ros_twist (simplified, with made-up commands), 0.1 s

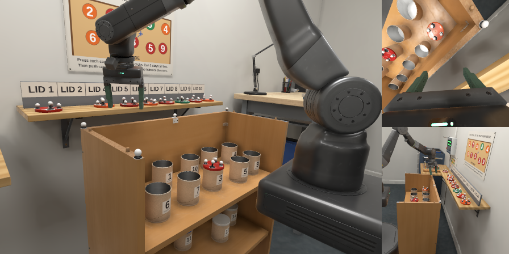R 607 207 292, 16 -15 -98, 71 70 1, 88. Base. Camera -37 589 390, 66 -72 -22, -73 -68 4

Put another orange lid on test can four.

twist: {linear: {x: 0.226, y: -0.034, z: 0.057}, angular: {x: 0.05, y: 0.03, z: -0.40}}
gripper: {position: 0.088}
cmd_vel: {linear: {x: 0.000, y: 0.000}, angular: {z: 0.00}}
